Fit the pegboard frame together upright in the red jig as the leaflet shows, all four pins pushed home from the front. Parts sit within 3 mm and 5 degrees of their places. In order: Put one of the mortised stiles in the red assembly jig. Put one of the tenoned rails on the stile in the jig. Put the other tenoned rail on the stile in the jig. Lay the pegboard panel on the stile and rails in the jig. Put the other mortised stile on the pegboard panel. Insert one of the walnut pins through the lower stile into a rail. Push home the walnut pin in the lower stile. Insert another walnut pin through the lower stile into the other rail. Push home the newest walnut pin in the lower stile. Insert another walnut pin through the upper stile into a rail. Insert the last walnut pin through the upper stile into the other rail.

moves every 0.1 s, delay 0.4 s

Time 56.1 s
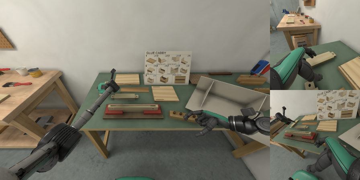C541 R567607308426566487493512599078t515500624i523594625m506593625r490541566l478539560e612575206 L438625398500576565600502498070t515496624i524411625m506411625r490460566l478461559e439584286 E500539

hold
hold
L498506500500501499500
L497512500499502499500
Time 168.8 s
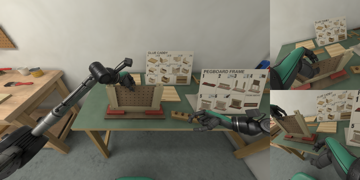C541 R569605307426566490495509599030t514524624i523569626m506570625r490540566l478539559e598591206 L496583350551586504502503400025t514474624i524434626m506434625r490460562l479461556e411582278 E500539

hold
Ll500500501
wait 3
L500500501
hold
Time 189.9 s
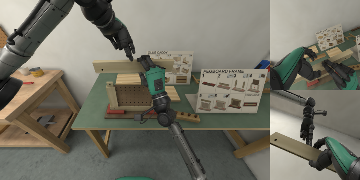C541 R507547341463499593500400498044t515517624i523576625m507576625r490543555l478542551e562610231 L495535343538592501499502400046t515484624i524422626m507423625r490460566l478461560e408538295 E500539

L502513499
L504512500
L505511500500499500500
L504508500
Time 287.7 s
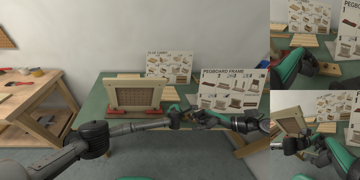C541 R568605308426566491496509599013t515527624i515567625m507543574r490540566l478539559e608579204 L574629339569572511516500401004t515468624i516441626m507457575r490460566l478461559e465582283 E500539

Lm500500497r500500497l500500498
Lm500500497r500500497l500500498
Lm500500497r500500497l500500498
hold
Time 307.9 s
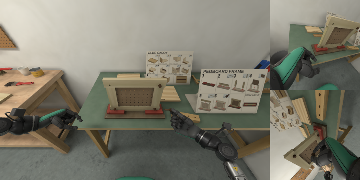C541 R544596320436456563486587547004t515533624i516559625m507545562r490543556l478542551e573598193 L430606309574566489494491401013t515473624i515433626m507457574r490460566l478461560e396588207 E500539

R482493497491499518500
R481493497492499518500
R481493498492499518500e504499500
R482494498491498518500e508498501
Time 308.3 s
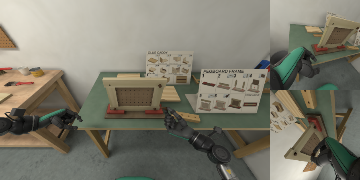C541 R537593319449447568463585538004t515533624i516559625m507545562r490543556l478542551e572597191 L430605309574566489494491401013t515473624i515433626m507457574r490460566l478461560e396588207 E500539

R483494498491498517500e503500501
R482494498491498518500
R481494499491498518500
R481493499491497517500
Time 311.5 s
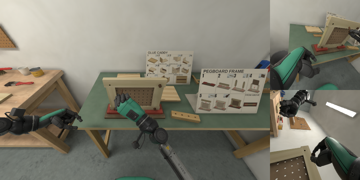C541 R482578328466511593429432483004t515533624i516559625m507545562r490543556l478542551e566609224 L430605309574566489494491401013t515473624i515433626m507457574r490460566l478461560e396588207 E500539

R485497508487492513500e500499523
R485498508487492512500e501498524
R485498509487492512500t500508498e497498521
R485497508487492512500e491499516
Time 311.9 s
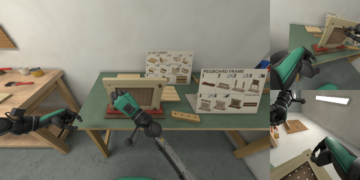C541 R475577331453520586445417490004t515533624i516559625m507545562r490543556l478542551e564609232 L430606309574566489494491401013t515473624i515433626m507457574r490460566l478461560e396588207 E500539

R488497507489493510500
hold
hold
hold
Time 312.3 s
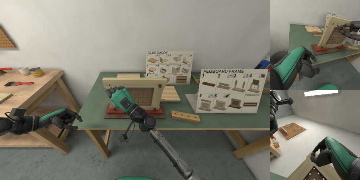C541 R468577334439526575462408500004t515533624i516559625m507545562r490543556l478542551e562609240 L430605309574566489494491401013t515473624i515433626m507457574r490460566l478461560e396588207 E500539

hold
R500500500
R500501503499501500500
R502502508498502500500
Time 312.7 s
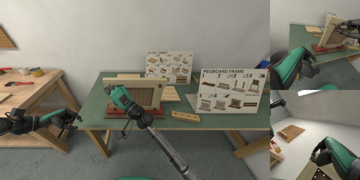C541 R467576335436526572466406504004t515533624i516559625m507545562r490543556l478542551e561609242 L430606309574566489494491401013t515473624i515433626m507457574r490460566l478461560e396588207 E500539

R503502509498502500500
hold
hold
R500500500
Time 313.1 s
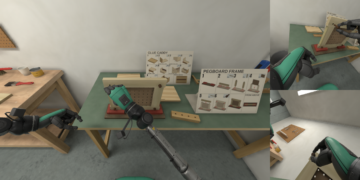C541 R467577336437527572466406505004t515533624i516559625m507545562r490543556l478542551e562608243 L430606309574566489494491401013t515473624i515433626m507457574r490460566l478461560e396588207 E500539

hold
R500499501
hold
R500499503
R500499504
R500498505
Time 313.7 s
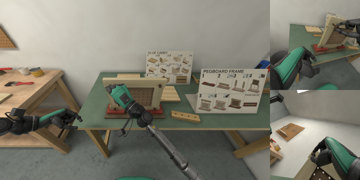C541 R468577338437528573466406507004t515533624i516559625m507545562r490543556l478542551e563608244 L430606309574566489494491401013t515473624i515433626m507457574r490460566l478461560e396588207 E500539

R500499505
R500500504
hold
hold
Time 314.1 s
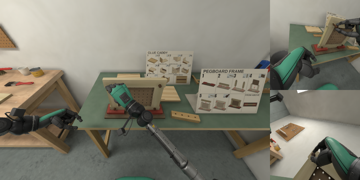C541 R467577339437528573466406507004t515533624i516559625m507545562r490543556l478542551e563608246 L430606309574566489494491401013t515473624i515433626m507457574r490460566l478461560e396588207 E500539

hold
R500499504
R500499508
R500500511
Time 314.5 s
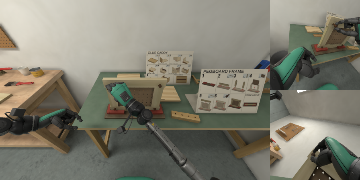C541 R467577340437528573466406507004t515533624i516559625m507545562r490543556l478542551e562608246 L430606309574566489494491401013t515473624i515433626m507457574r490460566l478461560e396588207 E500539

R500500510
R500499506
R500499502
hold
hold
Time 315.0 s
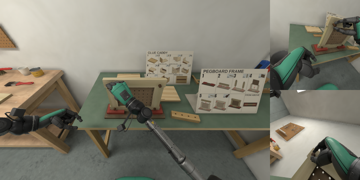C541 R467577344437528573466406507004t515533624i516559625m507545562r490543556l478542551e560607248 L430606309574566489494491401013t515473624i515433626m507457574r490460566l478461560e396588207 E500539

Rt501506498i501495498
Rt500502499i500498499
Rt500499500i500501500
Rt500499500i500501500
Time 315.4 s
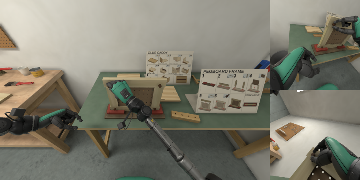C541 R467577345437528573466406507004t515533624i516559625m507545562r490543556l478542551e560607248 L430605309574566489494491401013t515473624i515433626m507457574r490460566l478461560e396588207 E500539

Rt500498500i500502500
Rt500498500i500502500
Rt500495500i499506500m500500502r500499501l500499501
Rt500497500m500497504r500499502
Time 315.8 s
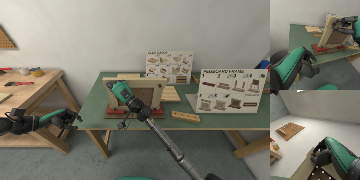C541 R467577345437528573466406507006t515531624i516560625m507545562r490543556l478542551e560607248 L430606309574566489494491401013t515473624i515433626m507457574r490460566l478461560e396588207 E500539

Rm500500505r500498506l500499504
Rm500498505r500499504l501497505
Rm499500507r500498507l501498506
Rr500499505
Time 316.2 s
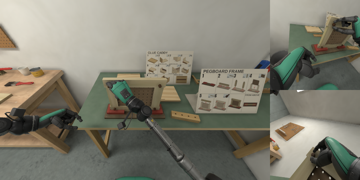C541 R467577345437528573466406507012t515528624i515564625m507545563r490543556l478541551e560607248 L430606309574566489494491401013t515473624i515433626m507457574r490460566l478461560e396588207 E500539

Rm499501504r500499504l500501503
Rl500500502
Rm500501502r500500501
R500500499
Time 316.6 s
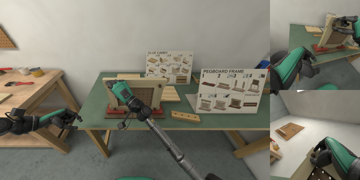C541 R467577345437528573466406507013t515527624i515567625m506542571r490540563l479539557e560607248 L430606309574566489494491401013t515473624i515433626m507457574r490460566l478461560e396588207 E500539

R500500492
R501500485
R502503484
R503507488
R504512494
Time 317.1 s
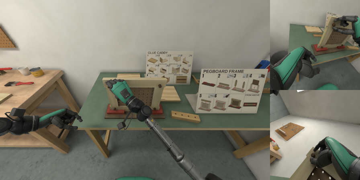C541 R467577344437528573466406507013t515527624i515567625m506544574r490540566l478539560e560607248 L430606309574566489494491401013t515473624i515433626m507457574r490460566l478461560e396588207 E500539

R505512499
R504509505
R501504508
R500500509
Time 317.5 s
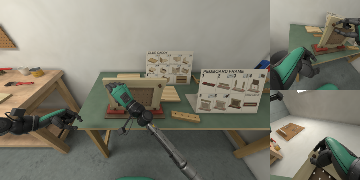C541 R468579339437528573466406507013t515527624i515567625m506544574r490540566l478539560e559609241 L430605309574566489494491401013t515473624i515433626m507457574r490460566l478461560e396588208 E500539

R500499508
R500500505
hold
hold
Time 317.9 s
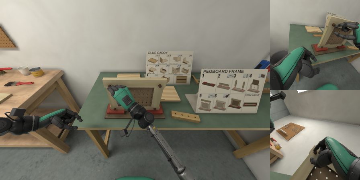C541 R469582341437528573466406507013t515527624i515567625m506544574r490540566l478539560e556609240 L430605309574566489494491401013t515473624i515433626m507457574r490460566l478461560e396588207 E500539

hold
hold
hold
R501500497t500497500i500503500
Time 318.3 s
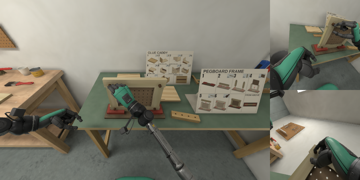C541 R469582342437528573466406507013t515527624i515567625m506544574r490540566l478539560e556609241 L430606309574566489494491401013t515473624i515433626m507457574r490460566l478461560e396588207 E500539

R501499493t500491500i500509500
R501498483t500486500i500514500e507502488
R503495478498500500500t501485500i500514500e518500490
R510487487495500501500e549490522
R518478503493501502500t500495500e575470558
R525476515490502502500e576456567
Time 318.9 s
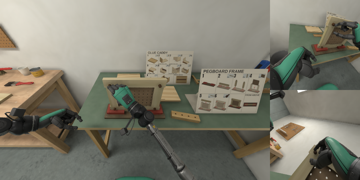C541 R470581339437528573466406507025t514519624i515575625m506544574r490540566l478539560e558609239 L430606309574566489494491401013t515473624i515433626m507457574r490460566l478461560e396588207 E500539

R533476518486502502500e564448554
R537476516482502502500e555446537
R540477511481503503500e549447522
R541479508481503503500e543450510
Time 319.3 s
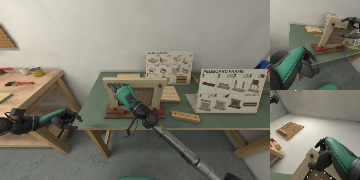C541 R475574338437533571468406515040t515509624i515584625m506544574r490540566l478539560e582599255 L430605309574566489494491401013t515473624i515433626m507457574r490460566l478461560e396588207 E500539

R542485506481502503500e539453500
R542488505481502504500e536455493
R541492503481502504500
R541495500481502503500
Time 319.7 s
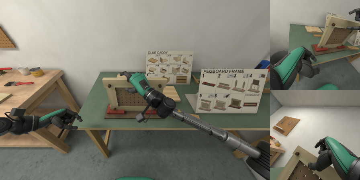C541 R491566342438547562473412540040t515509624i515584625m506544574r490540566l478539560e602579265 L430605309574566489494491401013t515473624i515433626m507457574r490460566l478461560e396588208 E500539

R541499497481502503500
R541503495481503503500
R540507492481502504500
R541509490481502504500
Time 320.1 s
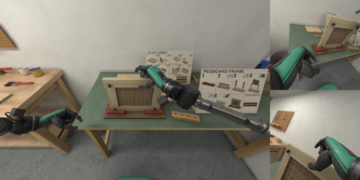C541 R507562343436559549479425562040t515509624i515584625m506544574r490540566l478539560e616561260 L430605309574566489494491401013t515473624i515433626m507457574r490460566l478461560e396588207 E500539

R539513488482502503500
R537515486483502503500
R534518485483501503500
R533519484484501503500
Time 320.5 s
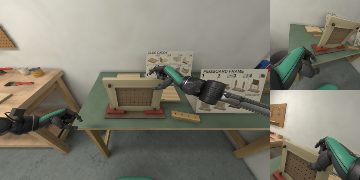C541 R524565339434567535484443581040t515509624i515584625m506544574r490540566l478539560e624546248 L430605309574566489494491401013t515473624i515433626m507457574r490460566l478461560e396588207 E500539

R532521483484501503500
R533525480483501503500
R534529477483501503500
R534531475484501504500e500494474
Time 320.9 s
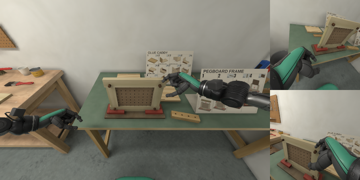C541 R538572333432570521489462592040t515509624i515584625m506544574r490540566l478539560e627538236 L430605309574566489494491401013t515473624i515433626m507457574r490460566l478461560e396588207 E500539

R534533474484501504500e499498477
R532535474485501503500
R530537473486501502500
R526540471487501502500
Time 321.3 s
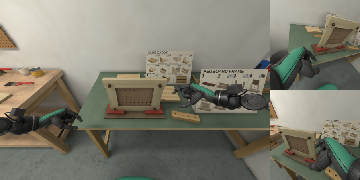C541 R552584324429571506493484598040t515509624i515584625m506544574r490540566l478539560e627534225 L430605309574566489494491401013t515473624i515433626m507457574r490460566l478461560e396588207 E500539

R523537473489501502500
R514524482493501501500
hold
R500501499
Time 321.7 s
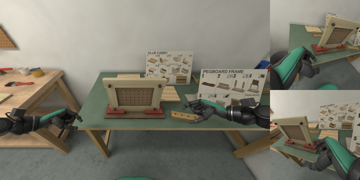C541 R564599313426568494495503600040t515509624i515584625m506544574r490540566l478539560e626534218 L430606309574566489494491401013t515473624i515433626m507457574r490460566l478461560e396588208 E500539

hold
hold
hold
hold
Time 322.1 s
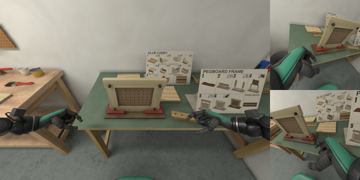C541 R568605308426566491496509600040t515509624i515584625m506544574r490540566l478539560e626533217 L430606309574566489494491401013t515473624i515433626m507457574r490460566l478461560e396588208 E500539

hold
hold
hold
hold
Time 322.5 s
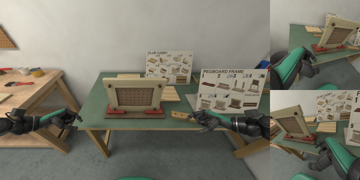C541 R568606308426566491496509599040t515509624i515584625m506544574r490540566l478539560e626533217 L430606309574566489494491401013t515473624i515433626m507457574r490460566l478461560e396588207 E500539

hold
hold
hold
hold
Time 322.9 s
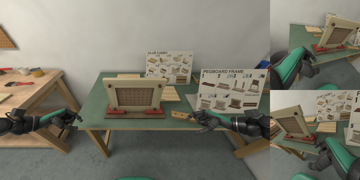C541 R568606308426566491496509599040t515509624i515584625m506544574r490540566l478539560e626533217 L430606309574566489494491401013t515473624i515433626m507457574r490460566l478461560e396588207 E500539

done
